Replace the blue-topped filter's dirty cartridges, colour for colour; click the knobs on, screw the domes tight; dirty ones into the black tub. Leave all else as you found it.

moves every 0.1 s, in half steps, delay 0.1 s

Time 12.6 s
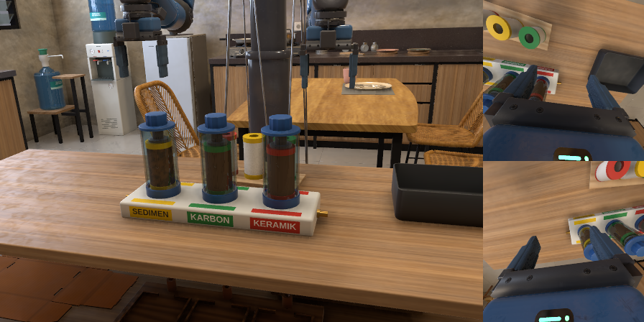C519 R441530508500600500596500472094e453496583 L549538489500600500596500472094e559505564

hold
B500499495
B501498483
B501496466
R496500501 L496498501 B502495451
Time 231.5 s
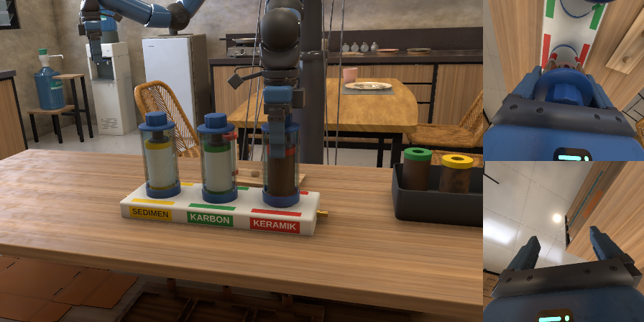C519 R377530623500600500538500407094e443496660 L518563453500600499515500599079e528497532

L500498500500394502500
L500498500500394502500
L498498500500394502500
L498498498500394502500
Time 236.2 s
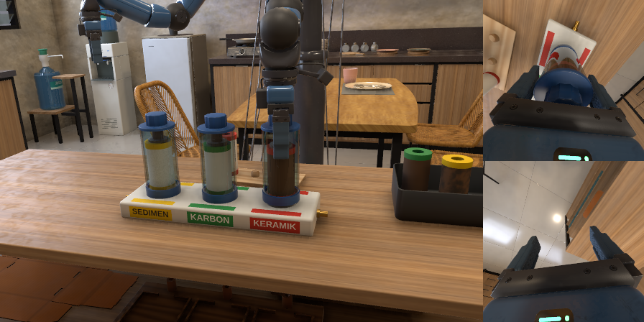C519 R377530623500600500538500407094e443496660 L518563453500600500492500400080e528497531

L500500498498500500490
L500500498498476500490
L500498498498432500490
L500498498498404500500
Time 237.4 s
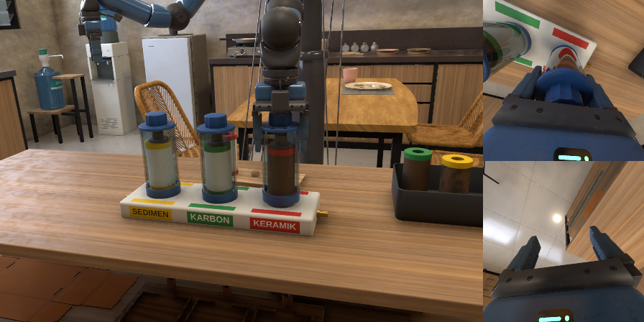C519 R377530623500600500538500407094e443496660 L518563453499600500600501500079e529497532

L500498500500394498500
L500496500500394500500
L500496500500392500500
L500496500502394500500
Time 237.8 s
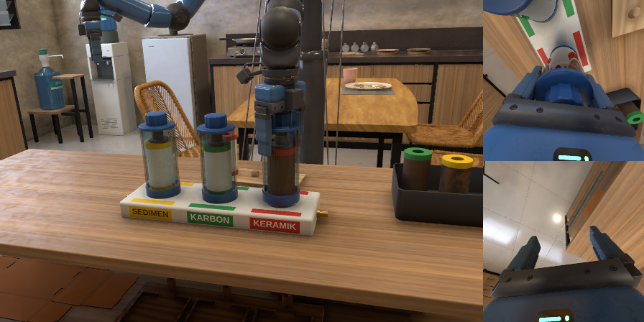C519 R377530623500600500538500407094e443496660 L518562453499600500569501572079e529497532

L500494500502394500500
L500494500502394500500
L500494500502394500500
L500492500502394500500
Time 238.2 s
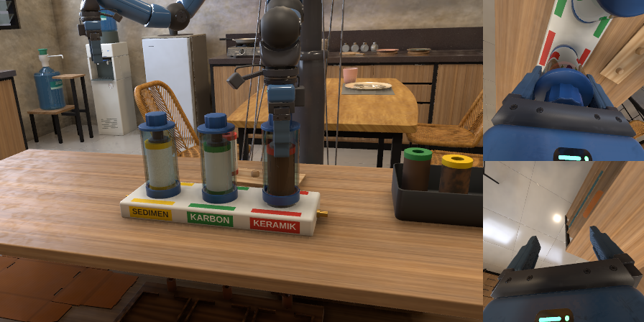C519 R377530623500600500538500407094e443496660 L518562453500600499495501600079e529498532

L500492500502394500500
L500492500502392500500
L500492500502392502500
L500490500500418502500
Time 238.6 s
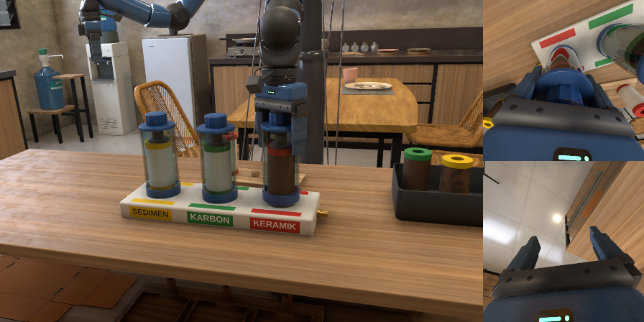C519 R377530623500600500538500407094e443496660 L518562453500600500424501565079e528498532

L500494500500462500500
hold
hold
hold
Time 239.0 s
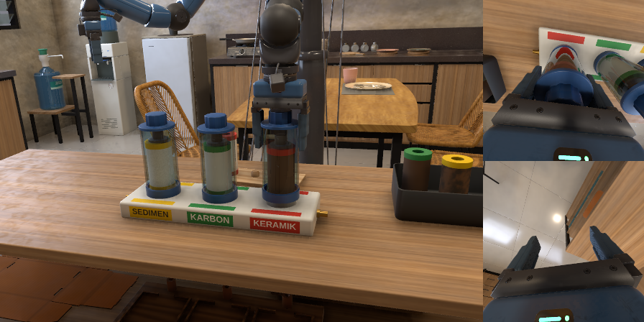C519 R377530623500600500538500407094e443496660 L518561452500600500406500533079e528497532

L500474502
L500444502
L500416502
L500400502
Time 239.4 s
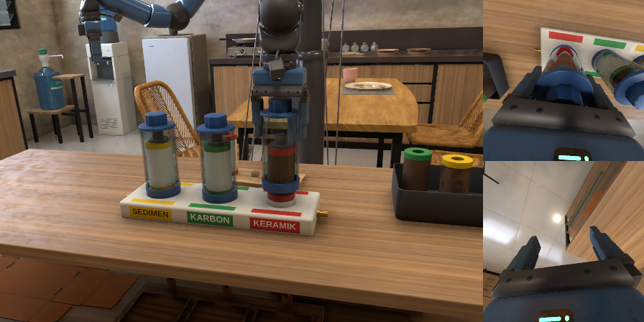C519 R377530623500600500538500407094e443496660 L518554452500600500406500533079e528497532

L500404502
L502418502498500502500
L507428505491500506500
L516434509483500508500
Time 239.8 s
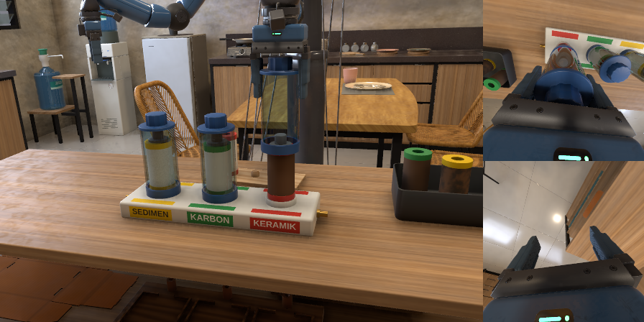C519 R377530623500600500538500407094e443496660 L518534453499600498406500533079e528496531

L529444510479500509500
L542456507481500508500
L561484499489496505500
L574512492496492499500
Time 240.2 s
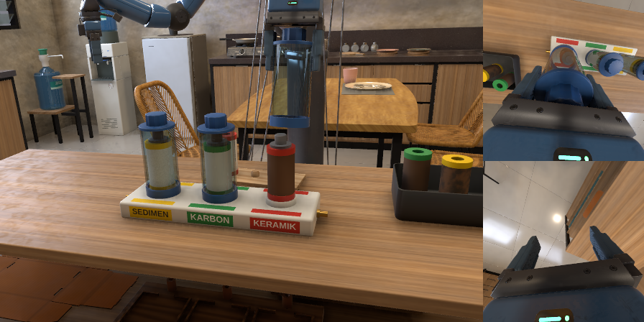C519 R377530623500600500538500407094e443496660 L526523454493598484406499533079e533500535

L574546494503490495500
L571572497507490494500
L560588503511490495500
L551594509512490497500
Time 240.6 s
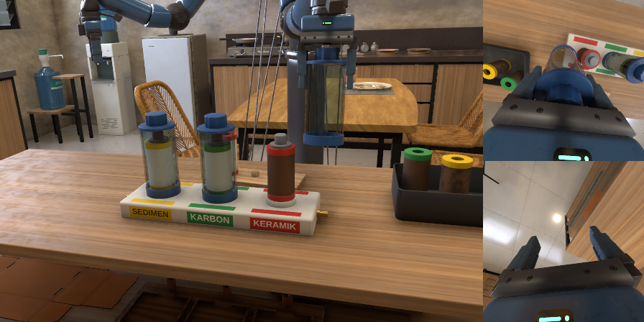C519 R377530623500600500538500407094e443496660 L542535453497599487403500526079e539502537

L545598511512490497500
L543600509512490497500
L536600506512490497500
L528594506510492498500
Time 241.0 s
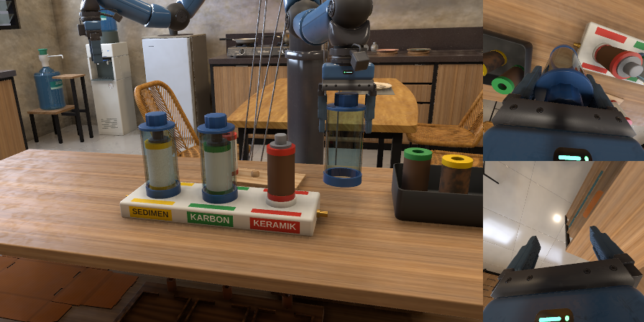C519 R377530623500600500538500407094e443496660 L552558455499600496402499518079e542501537

L517576502
L506554501
L500532500
L498518502
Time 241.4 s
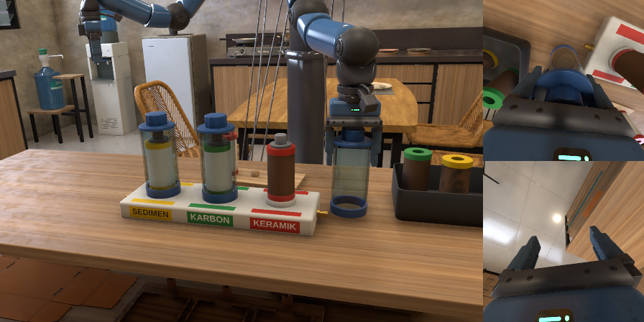C519 R377530623500600500538500407094e443496660 L555573456500600500401500516079e544499534

L498506502
L500504500500500500500
L500504500
hold
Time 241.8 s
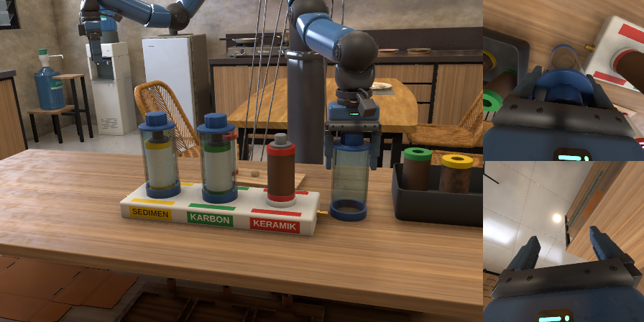C519 R377530623500600500538500407094e443496660 L554575456500600500401500516079e544498533

L500504500500500500516
hold
hold
hold
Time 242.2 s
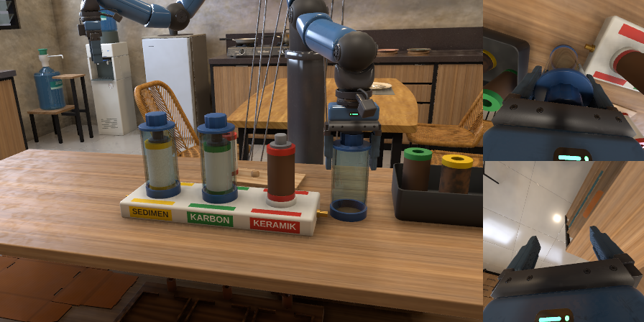C519 R377530623500600500538500407094e443496660 L554575456500600500401500516079e544498533

hold
hold
L500494502
L500476502
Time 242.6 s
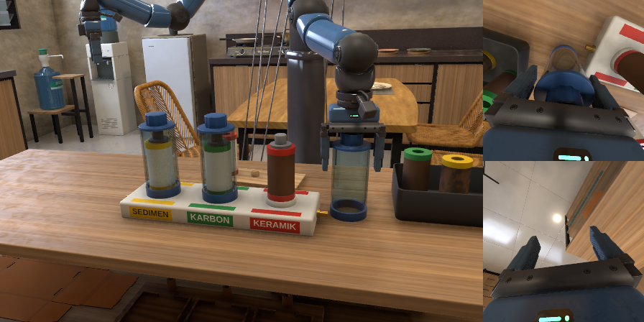C519 R377530623500600500538500407094e443496660 L555575456500600500401500516094e544498533

L500454502
L500432500
L498420498
L489424496502504500500
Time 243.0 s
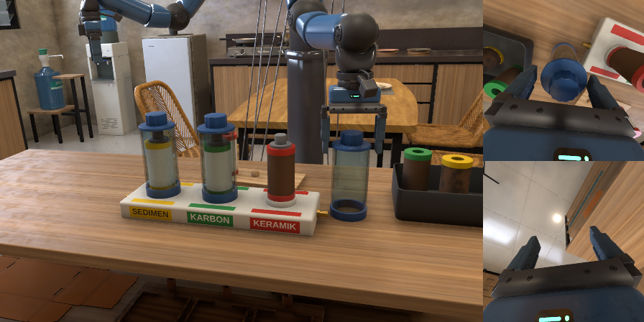C519 R377530623500600500538500407094e443496660 L554564456500600499401500516094e544500535

L474434495502510498500
L454452494502514498500
L433470494500516500500
L415484494500516502500
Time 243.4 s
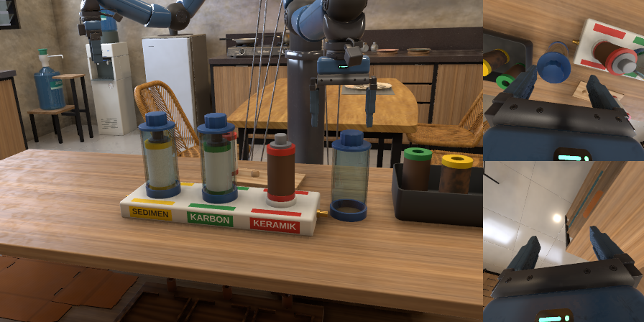C519 R377530623500600500538500407094e443496660 L547551455501600500403501524094e541500534

L403492495500518502500
L405498494500518502500
L413502494500516502500
L434504496500512500500
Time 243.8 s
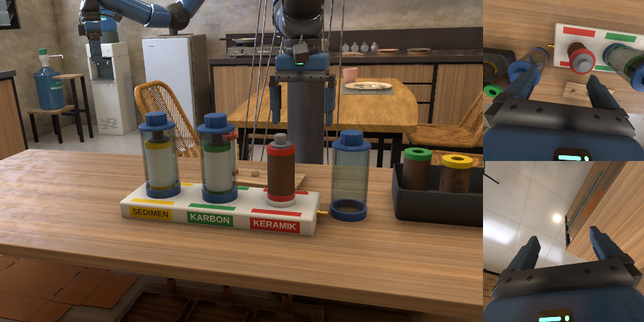C519 R377530623500600500538500407094e443496660 L526550453500600500407500536094e533499533

L455502500500508500500
L478500501
hold
hold
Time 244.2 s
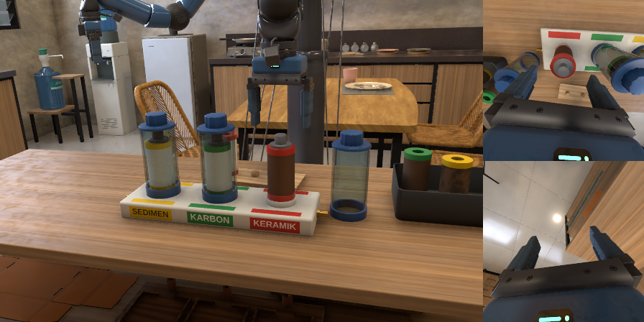C519 R377530623500600500538500407094e443496660 L518550453500600500409500541094e528497532

L502500500
hold
L500510500500502500460
L500526500500502500460
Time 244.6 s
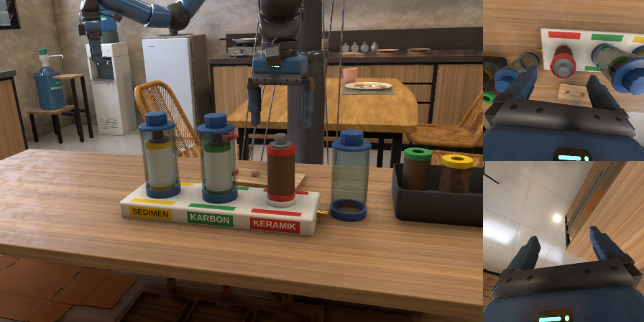C519 R377530623500600500538500407094e443496660 L518550453500600500409500541094e529497532

L500536500500500500460
L502534500
L502522500500500500464
L500510500
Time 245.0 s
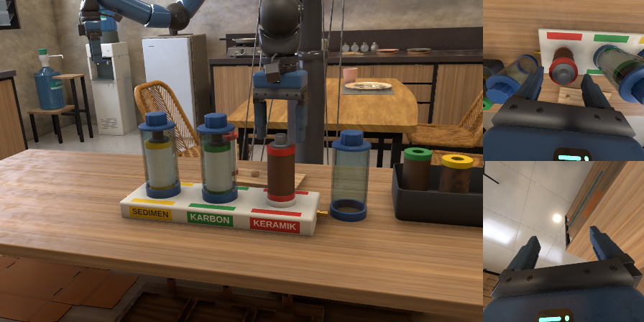C519 R377530623500600500538500407094e443496660 L518558453500600500409500541064e529497532

hold
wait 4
L500498500500500500460
L500498500500500500460
L500500500500500500460
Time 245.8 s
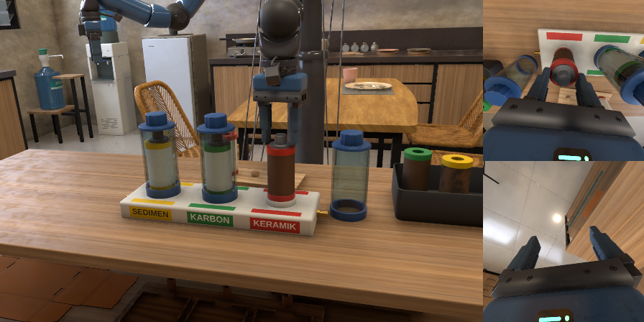C519 R377530623500600500538500407094e443496660 L518558453500600500409500541050e528497532

hold
L500498502498500500463
hold
hold
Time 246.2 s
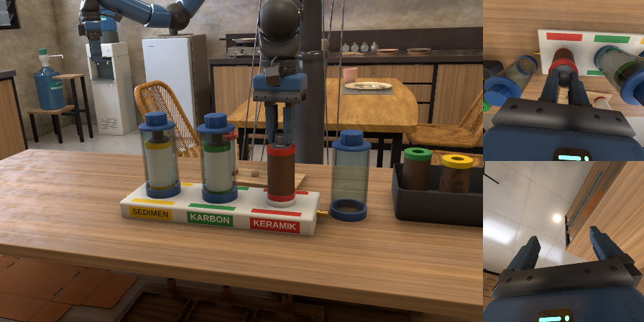C519 R377530623500600500538500407094e443496660 L518558453500600500409500541023e529498532

hold
L500484502
L500460502
L500448500
L500474502
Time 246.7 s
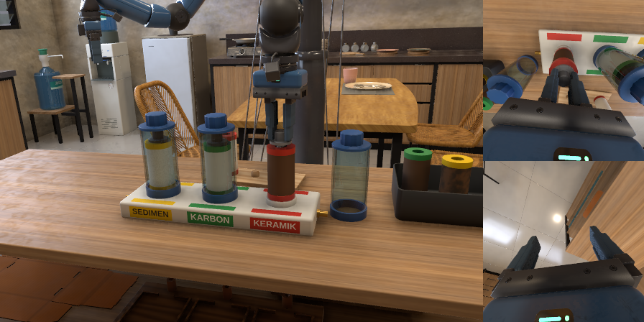C519 R377530622500600500538500407094e443496660 L518555453500600499409500541023e529498533

hold
hold
hold
hold
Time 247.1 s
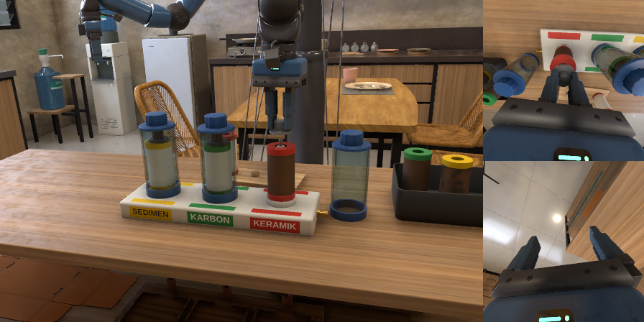C519 R377530623500600500538500407094e443496660 L518551453500600499409500541023e528498532

hold
hold
hold
hold
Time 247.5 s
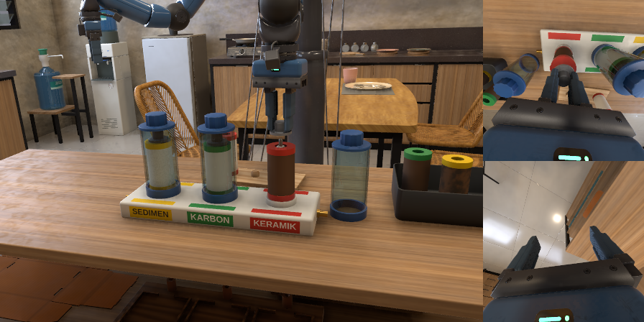C519 R377530623500600500538500407094e443496660 L518552453500600499409500541023e529498532

L505484505502498500500
L510474510
L522488524500494500500
L533512540500492500500
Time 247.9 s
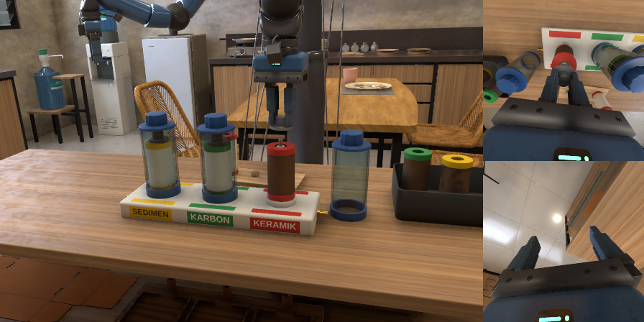C519 R377530623500600500538500407094e443496660 L519549454500600500409500541023e529498533

L544534554500488502500
L552548560500486500500
L557556563500486500500
L555560564500486500500
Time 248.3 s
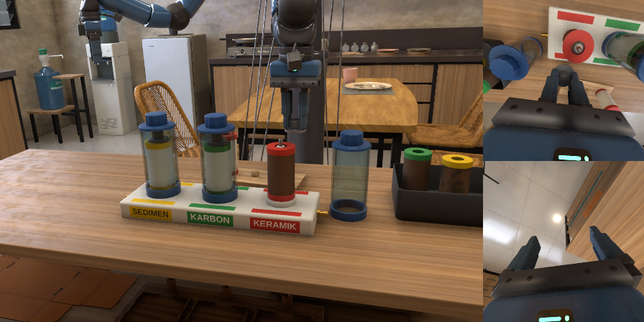C519 R377530623500600500538500407094e443496660 L528555464500600500405500533023e533506544

L555562564500486500500
L555562564500486500500
L555562564500486500500
L552562562500486498500
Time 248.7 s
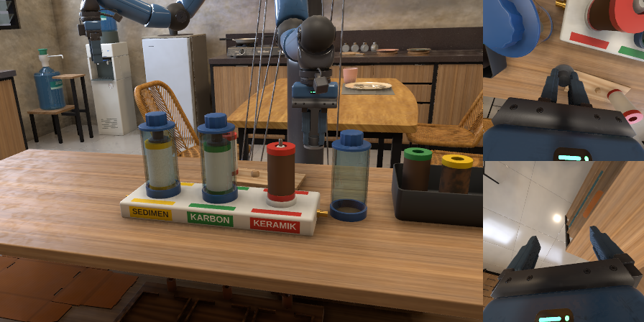C519 R377530623500600500538500407094e443496660 L540569479499600500402499522023e537513559

L552566560500486498500
L550568559500488500500
L542572550500490500500
L533572538500492500500
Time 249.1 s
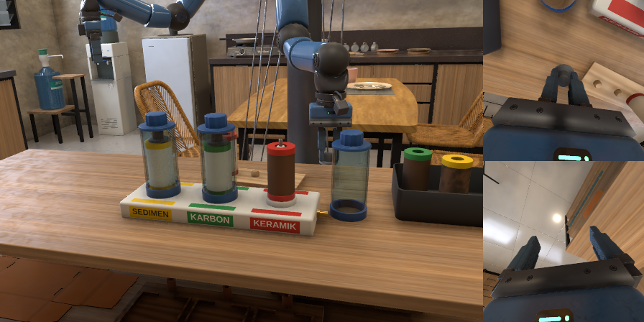C519 R377530623500600500538500407094e443496660 L552583492499600500401499512023e539516571

L519560520502494500500
L506544507
L502530500500500498500
L500518500
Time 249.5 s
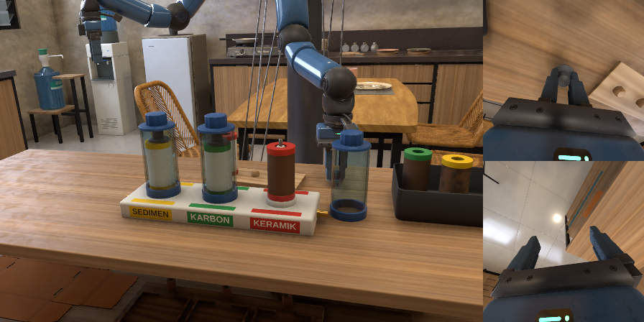C519 R377530623500600500538500407094e443496660 L556597497499600500400499508023e540517572

L500508500
hold
hold
hold
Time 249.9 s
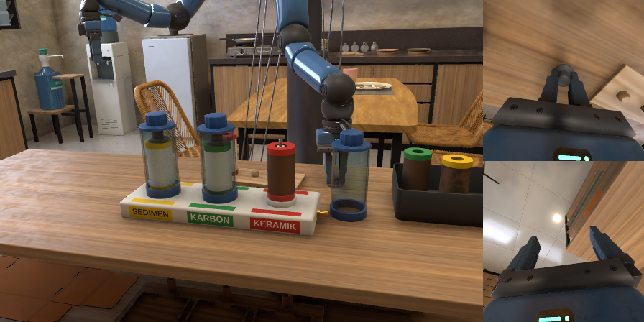C519 R377530623500600500538500407094e443496660 L556599497500600500400500508023e540516572

L500502500500500500540
L500502500500500500540
L500502500500500502540
L500502500500500502540
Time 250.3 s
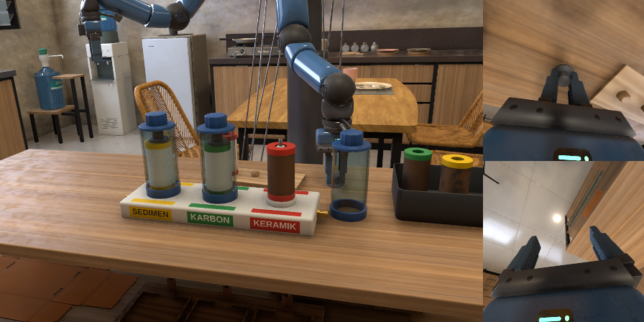C519 R377530623500600500538500407094e443496660 L556599497500600500400500508023e540517572

L500500500500500500540
L500500502500500500527
hold
L500498500
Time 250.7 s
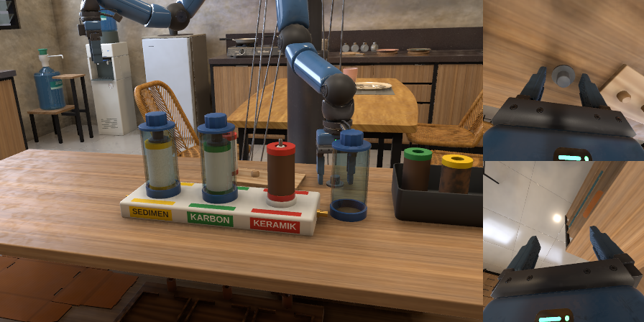C519 R377530623500600500538500407094e443496660 L556599497499600500400499508066e540517572

hold
hold
L500496500
L500476500
